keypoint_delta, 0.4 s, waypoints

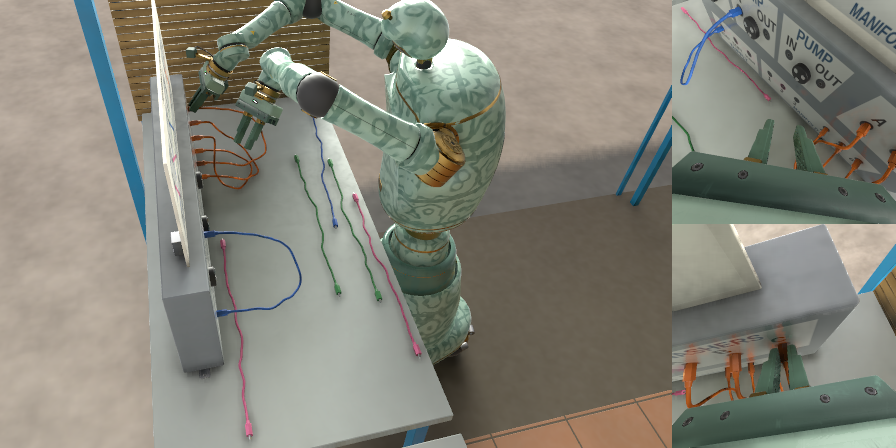R -374 952 1394, -59 79 -15, -25 0 97, 12. L -207 920 1193, -41 77 -49, -76 0 65, 29. Base. Camera 1157, 2 71 70, 100 -3 0

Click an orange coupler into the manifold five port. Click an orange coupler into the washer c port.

R508503501491495511496495490 L495502498501501501501500501 B501500502
